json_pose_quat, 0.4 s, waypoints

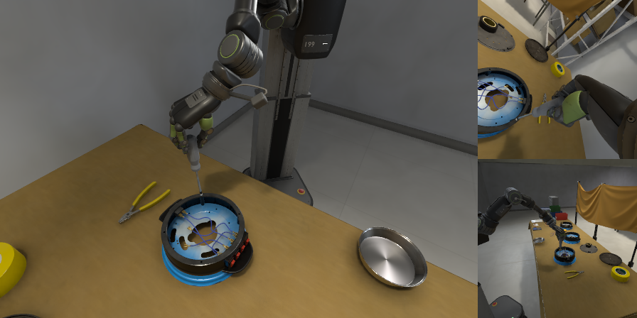R 485 -454 259, -11 -8 -99, 27 -96 5, 18, tips 18 32 113, 25 65 113, 9 66 114, -12 41 61, -26 46 51. Camera 909 -435 579, -73 16 -66, 20 98 2
{"arm": {"position": [0.485, -0.454, 0.259], "rotation": [0.032, 0.988, 0.134, -0.062], "gripper": 0.018, "thumb": [0.018, 0.032, 0.113], "index": [0.025, 0.065, 0.113], "middle": [0.009, 0.066, 0.114], "ring": [-0.012, 0.041, 0.061], "little": [-0.026, 0.046, 0.051]}}

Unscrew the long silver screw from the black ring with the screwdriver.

{"arm": {"position": [0.487, -0.452, 0.256], "rotation": [0.052, 0.856, 0.512, -0.045], "gripper": 0.003, "thumb": [0.023, 0.070, 0.092], "index": [0.023, 0.046, 0.107], "middle": [0.006, 0.047, 0.106], "little": [-0.026, 0.046, 0.050]}}
